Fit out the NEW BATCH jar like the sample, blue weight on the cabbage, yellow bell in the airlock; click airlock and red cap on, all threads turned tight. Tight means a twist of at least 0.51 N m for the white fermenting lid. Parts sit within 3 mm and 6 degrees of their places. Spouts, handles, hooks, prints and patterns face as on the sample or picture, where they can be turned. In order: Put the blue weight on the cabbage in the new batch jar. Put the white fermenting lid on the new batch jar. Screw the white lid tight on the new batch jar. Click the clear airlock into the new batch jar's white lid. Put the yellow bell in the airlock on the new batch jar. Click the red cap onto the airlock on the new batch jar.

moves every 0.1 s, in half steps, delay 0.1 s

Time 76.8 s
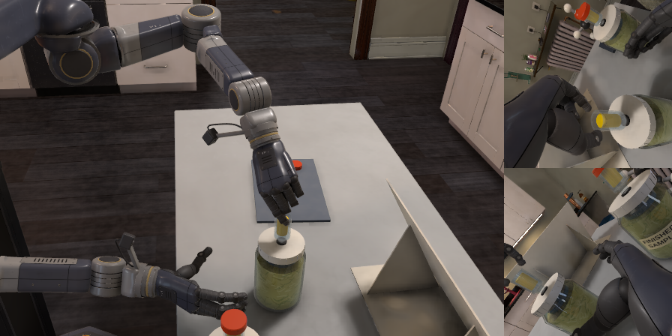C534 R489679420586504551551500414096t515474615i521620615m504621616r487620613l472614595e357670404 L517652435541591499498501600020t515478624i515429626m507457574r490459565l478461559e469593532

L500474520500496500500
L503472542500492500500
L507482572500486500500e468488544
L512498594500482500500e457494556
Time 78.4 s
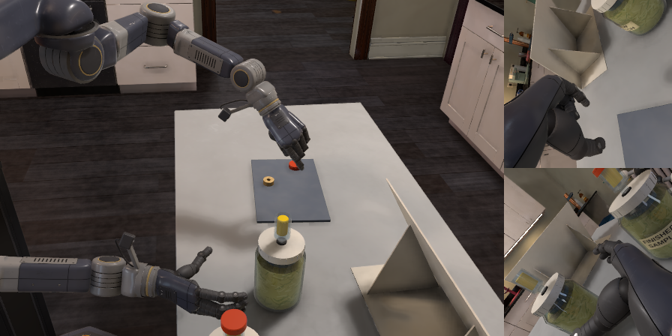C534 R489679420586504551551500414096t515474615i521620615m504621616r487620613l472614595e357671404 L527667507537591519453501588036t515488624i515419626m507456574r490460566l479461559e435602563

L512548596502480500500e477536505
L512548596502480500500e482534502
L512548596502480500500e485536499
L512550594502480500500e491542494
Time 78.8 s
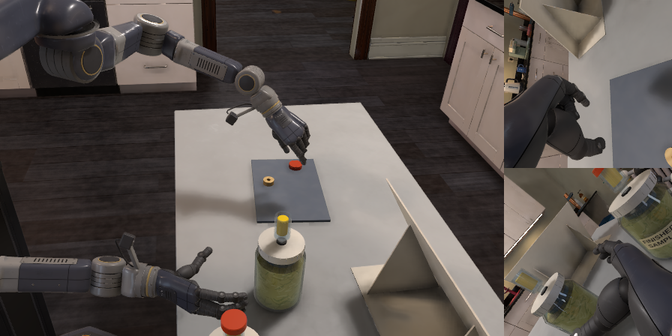C534 R490679420586504551551500414096t515474615i521620615m504621616r487620613l472614595e357671404 L531678529534591525440500580036t515488624i515419626m507456574r490460566l479461559e430610564

L512552594502480498500e494542491
L512552594502480498500e499542488
L512546585502482500500e507540484
L511540571500484500500e513534483
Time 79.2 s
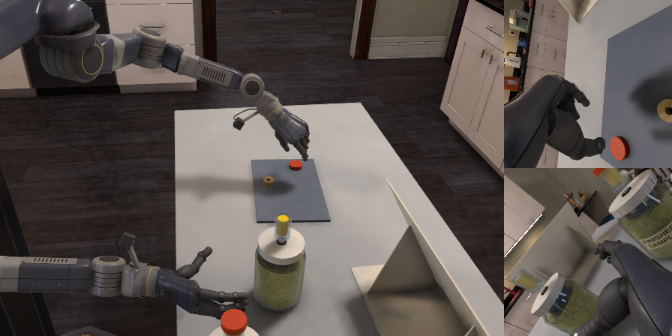C534 R489679420586504551551500414096t515474615i521620615m504621616r487620613l472614595e357671404 L534690550530591530428500570036t515488624i515419626m507456574r490460566l479461559e428619562

L506526548500488500500
L501512524502494500500
L498502509
hold
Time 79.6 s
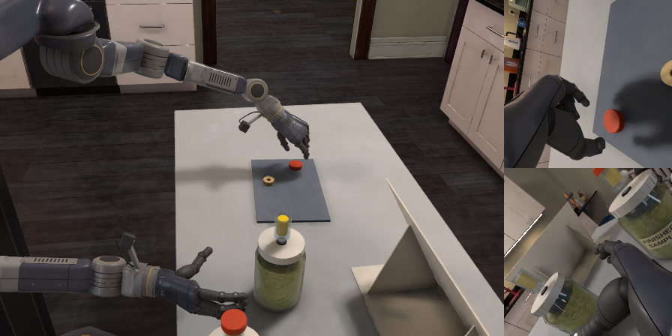C534 R490679420586504551551500414096t515474615i521620615m504621616r487620613l472614595e357671404 L535697562527591533423500563036t515488624i515419626m507456574r490460566l479461559e430624560

hold
hold
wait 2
L500496498
hold
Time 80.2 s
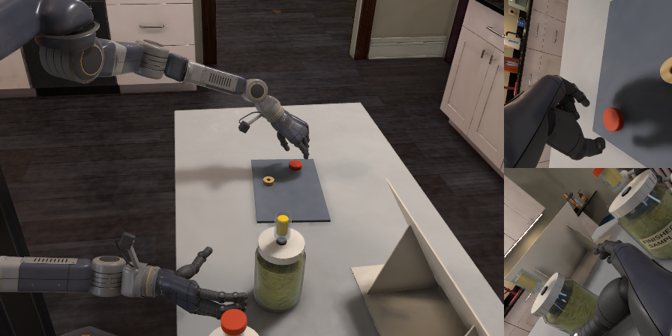C534 R490679420586504551551500414096t515474615i521620615m504621616r487620613l472614595e357671404 L535697562527590533423500563036t515488624i515419626m507456574r490460566l479461559e430624560

hold
hold
L498506498
L498518498
L497532497
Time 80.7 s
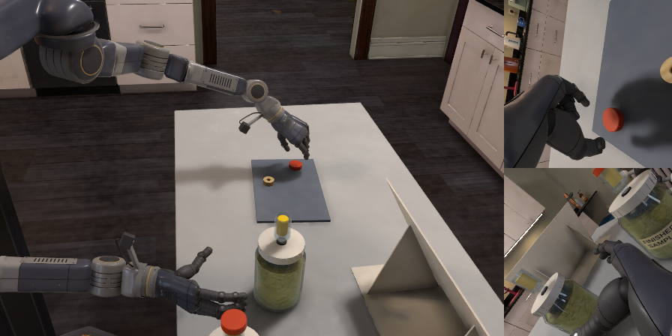C534 R489679420586504551551500414096t515474615i521620615m504621616r487620613l472614595e357671404 L536698562527591533423500563036t515488624i515419626m507456574r490460566l479461559e430625559

L497540497t500495500i500504500
L498538498t500494500i500505500
L498528498
L496514499t500496500i500506500
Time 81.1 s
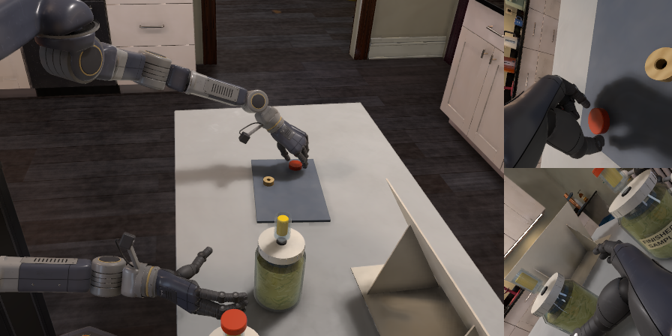C534 R490679420586504551551500414096t515474615i521620615m504621616r487620613l472614595e357671404 L536706562527591533423500563030t515484624i515423626m507456574r490460566l479461559e432630556

L496504499t500496500i500506500
Li500506500
Lt499496500i500507500
Lt499500500i500503499
